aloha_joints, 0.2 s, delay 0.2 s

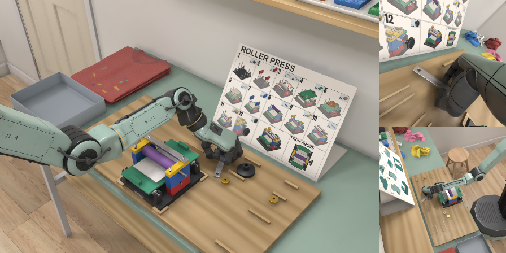R joints -13 35 56 -35 -73 67, 768 48 17, 2 -3 -100, 65 -76 3, 4, tips 23 38 128, 24 70 130, 8 53 81, -13 48 73. Torso joints 675. Base. Camera 174 -765 965, 40 67 -62, 84 -54 -4
[-0.225, 0.605, 0.974, -0.618, -1.278, 1.174, 0.04, 0.023, 0.038, 0.128, 0.024, 0.070, 0.130, 0.008, 0.053, 0.081, -0.013, 0.048, 0.073, 0.675, 0.000, 0.000, 0.000]

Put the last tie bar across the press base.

[-0.224, 0.584, 1.089, -0.599, -1.345, 1.104, 0.00, 0.023, 0.045, 0.126, 0.025, 0.064, 0.128, 0.008, 0.053, 0.077, -0.013, 0.050, 0.068, 0.675, 0.000, 0.000, 0.000]
